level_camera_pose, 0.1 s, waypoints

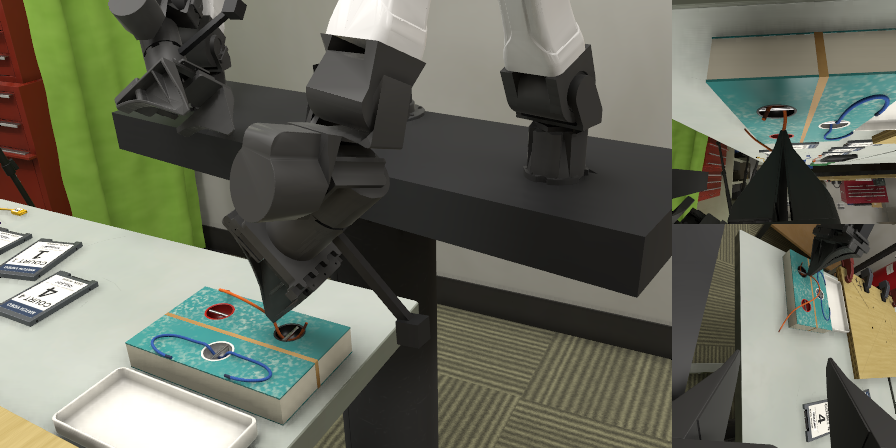R -183 240 860, 26 59 -77, -56 -56 -62, 75. L -85 359 571, -61 70 37, -49 4 -87, 0. Camera 412, -3 42 90, 100 7 0
R454560465526559423444444438075 L479590393439570537451504413000

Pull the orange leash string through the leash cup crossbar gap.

L479591393443574535450502414000
